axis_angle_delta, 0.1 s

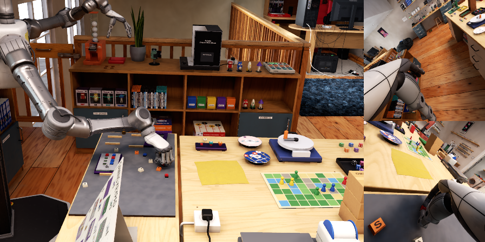R 623 -584 15, 4 -5 -100, 52 -85 7, 0, tips 18 38 122, 19 63 124, 7 47 78, -11 44 70. L 618 214 439, 0 0 -100, -100 0 0, 104, tips 9 10 133, 25 -112 135, 6 -113 135, -11 -113 131. Base. Camera 143 -1939 804, 35 86 -37, 93 -37 4

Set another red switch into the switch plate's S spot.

right position: 0.0 0.0 -0.1; gripper: 0.0; thumb: 0.0 0.5 -0.2; index: 0.0 -0.4 -0.2; middle: 0.0 0.0 -0.2; ring: 0.0 0.0 -0.3
left position: 0.0 0.0 0.0
base: 0.0 0.0 0.0
